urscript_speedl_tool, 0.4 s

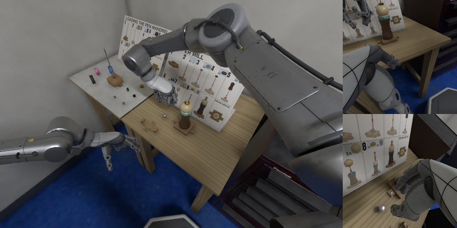R -29 504 505, -3 100 5, 95 5 -31, 33, tips 15 26 134, 26 76 135, 7 76 135, -11 43 71. L -179 562 249, 32 88 -36, -74 0 -67, 104, tips 9 10 133, 26 -111 135, 7 -113 135, -11 -43 71. Base. Camera 625, 0 76 65, 100 0 0

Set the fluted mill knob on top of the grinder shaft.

speedl(in_tool([0.001, -0.006, 0.136, -0.09, -0.09, -0.38]), a=5) # right
rq_move(173) # right
set_thumb([0.000, 0.000, 0.000]) # right
set_index([0.000, 0.000, 0.000]) # right
set_middle([0.000, 0.000, 0.000]) # right
set_ring([0.000, 0.000, 0.000]) # right
speedl(in_tool([0.000, 0.000, 0.000, 0.00, 0.00, 0.00]), a=5) # left
rq_move(0) # left
set_thumb([0.000, 0.000, 0.000]) # left
set_index([0.000, 0.000, 0.000]) # left
set_middle([0.000, 0.000, 0.000]) # left
set_ring([0.000, 0.000, 0.000]) # left
set_base([0.000, 0.000, 0.000])
